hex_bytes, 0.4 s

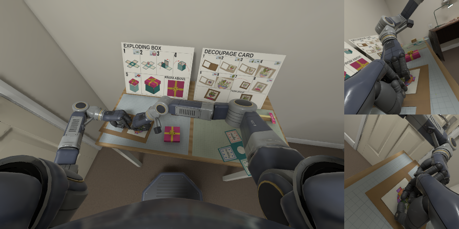R -169 584 284, -11 99 -1, -99 -11 -9, 0, tips 18 36 106, 18 59 108, 7 43 71, -10 41 63, -22 39 57. L -237 566 293, 53 82 -21, -85 51 -15, 0, tips 21 -44 80, 17 -46 124, 6 -44 74, -10 -40 66, -22 -38 60. Base. Head 0 56. Camera 581, 0 83 56, 100 0 0

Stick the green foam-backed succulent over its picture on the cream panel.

800800800800800800FFF8008008008008008008008008008008008008008008007F581F833800800800FFF8008008008077F3804800800800800800800800800800800800800800800
